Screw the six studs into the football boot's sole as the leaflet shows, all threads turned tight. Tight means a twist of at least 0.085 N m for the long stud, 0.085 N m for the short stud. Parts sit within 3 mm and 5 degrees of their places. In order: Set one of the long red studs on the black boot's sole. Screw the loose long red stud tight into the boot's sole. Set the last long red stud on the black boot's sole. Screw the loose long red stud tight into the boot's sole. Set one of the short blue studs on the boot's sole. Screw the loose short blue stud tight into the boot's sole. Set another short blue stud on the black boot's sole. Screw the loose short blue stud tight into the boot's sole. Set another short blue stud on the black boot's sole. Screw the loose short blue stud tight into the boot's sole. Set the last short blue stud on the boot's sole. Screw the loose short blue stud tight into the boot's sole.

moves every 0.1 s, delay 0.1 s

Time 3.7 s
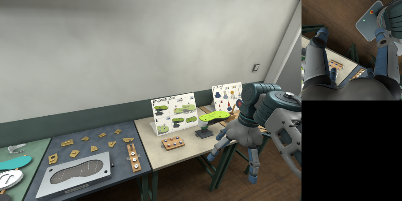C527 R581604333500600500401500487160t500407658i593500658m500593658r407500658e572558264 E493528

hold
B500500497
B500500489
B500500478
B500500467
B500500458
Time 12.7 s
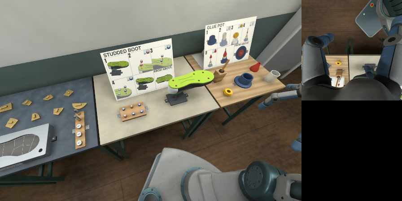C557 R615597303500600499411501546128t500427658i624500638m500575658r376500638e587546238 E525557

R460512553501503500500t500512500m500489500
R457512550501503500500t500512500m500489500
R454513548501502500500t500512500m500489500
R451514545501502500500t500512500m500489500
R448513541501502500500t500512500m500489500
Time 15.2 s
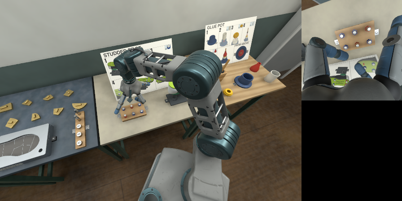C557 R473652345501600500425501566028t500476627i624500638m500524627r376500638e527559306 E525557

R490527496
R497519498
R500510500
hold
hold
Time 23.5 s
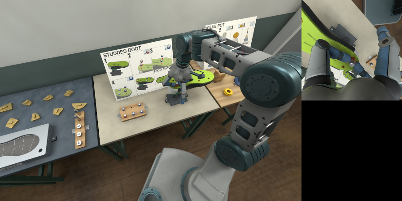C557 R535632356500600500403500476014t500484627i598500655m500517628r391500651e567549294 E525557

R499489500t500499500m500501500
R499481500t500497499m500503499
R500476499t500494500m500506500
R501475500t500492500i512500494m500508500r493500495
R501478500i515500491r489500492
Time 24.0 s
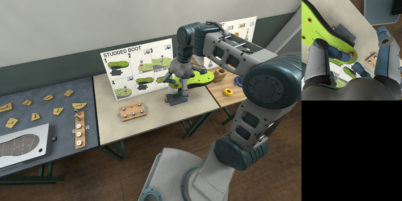C557 R534623356500600500403500476024t500479627i599500655m500522627r390500650e567548292 E525557

R499484500t500496500i518500489r491500493
R499491500i516500489r494500495
Ri512500491r494500495
Ri508500493r494500495
hold
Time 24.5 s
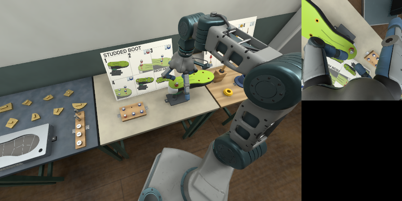C557 R534619356500600500403500476031t500475627i622500640m500525627r379500641e567548292 E525557

hold
Rt500498504i499500500m500502504r501500500
Rt500485519i492500506m500515519r508500506
Rt500464530i482500513m500541531r518500513
Rt500443526i475500516m500556527r525500516
Rt500450513i477500514m500550515r523500514
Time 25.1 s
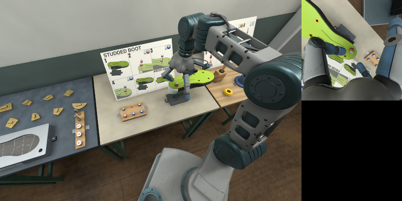C557 R534619356500600500403500476098t500441657i609500649m500558656r391500649e567548292 E525557

Rm500531503
Rt500486498m500518498
Ri497500501r503500501
hold
R501500500500494500500t500511500i487500500m500490499r512500500
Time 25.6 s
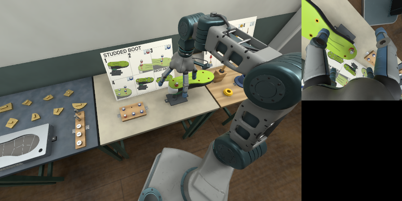C557 R534619356500600500403500476160t500407658i594500658m500593658r406500658e567548292 E525557

R501500500500485500500r512500500
R501499500500478500500t500510499r511500499
R500499500500475500500t500509499i490500499m500490499r510500499
R500500500500474500500t500510500i489500500m500489500r511500500
R500500499500475500500t500512500i489500500m500488500r512500500
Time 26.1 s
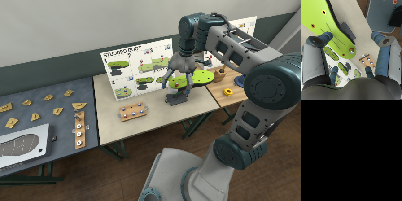C557 R535618356500600500416500446138t500422658i579500658m500579658r421500657e567548292 E525557

R500500499500475500500t500512500i489500500m500488500r512500500
R500500500500475500500t500511500i489500500m500489500r512500500
R500500500500475500500t500511500i489500500m500489500r512500500
R500500500500475500500t500512500i489500500m500488500r512500500
R500500500501475500500t500512500i489500500m500488500r512500500
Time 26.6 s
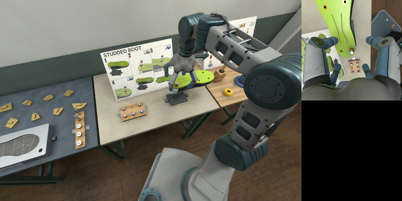C557 R535619356500600499449500414103t500440658i563500658m500562658r438500658e568549292 E525557

R500500500501475500500t500512500i489500500m500488500r512500500
R500500500500475500500t500512500i488500500m500488500r512500500
R500500500500475500500t500512500i488500500m500488500r512500500
R500500500500476500500t500513500i488500500m500488500r512500500
R500500500500476500500t500513500i487500500m500487500r512500500
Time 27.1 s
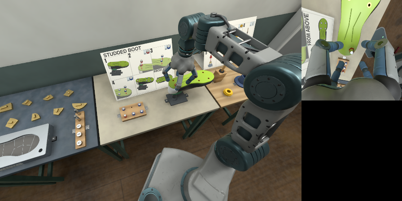C557 R535619356500600500492500400068t500458658i546500658m500545658r455500658e568549292 E525557

R500500500500481500500t500513500i487500500m500487500r513500500
R500500500500490500500i487500500m500487500r513500500
Rt500506500i487500500m500489500r511500500
Rt500504500i494500500m500494500r506500500
Rt500504500i494500500m500494500r506500500
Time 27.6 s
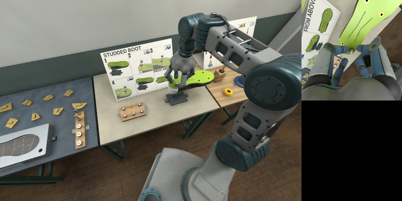C557 R534619356500600500515500401035t500474658i528500658m500528658r473500658e568549292 E525557

Rt500503499i496500499m500496499r504500499
Rt500506498i491500497m500491497r508500497
Rt500502499i497500499m500497499r503500499
R500503500t500500501i499500500m500500501r500500501
R500510500t500498501m500502501
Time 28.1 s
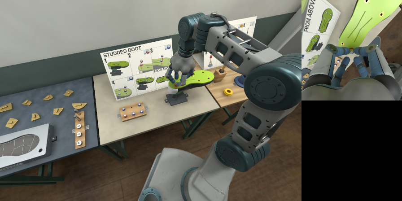C557 R534619356500600500514500401022t500479657i521500656m500520656r480500656e568549292 E525557

R500514500m500502501
R500513500
R500509500t500505500i496500501m500495500r506500500
R500505500m500495500
Rt500505500i495500500m500495500r506500499
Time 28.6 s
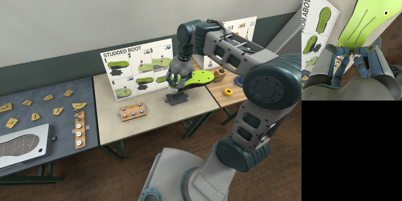C557 R534624356500600500514500401022t500480658i521500658m500521658r479500658e568549293 E525557

R500501500t500505500i494500500m500495500r506500500
Rt500500499i494500500m500500499r506500500
Rt500502499i497500499m500497499r503500499
Rt500505497i493500496m500492496r507500496
R501501500500503500500t500506498i492500495m500491496r508500495
